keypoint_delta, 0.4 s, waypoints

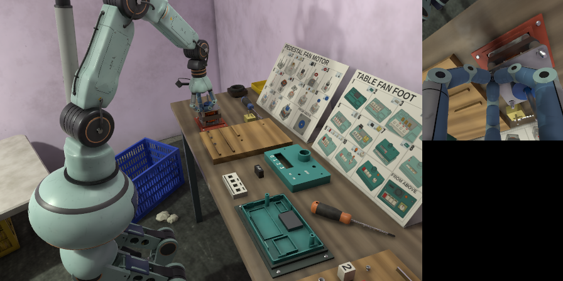R -85 549 1205, -1 100 0, 69 1 73, 7, tips 0 -12 133, 10 5 133, -9 6 133. Base. Camera 633, -5 50 87, 100 9 0

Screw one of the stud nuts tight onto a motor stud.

R500501500517499499484499500t500504500i497499500m503498500 B500500500
